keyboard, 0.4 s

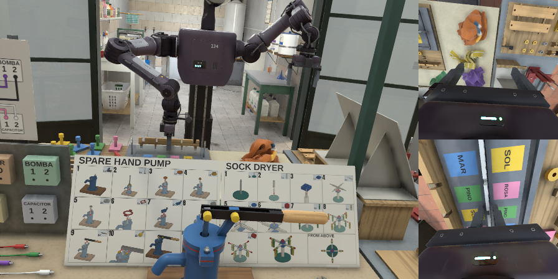R -143 591 1497, 0 100 0, 9 0 -100, 21. L 432 243 1503, 0 100 0, 100 0 8, 110. Base. Camera 664, 3 34 94, 100 -8 0

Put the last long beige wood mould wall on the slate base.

R> d12 r47 s47 z8
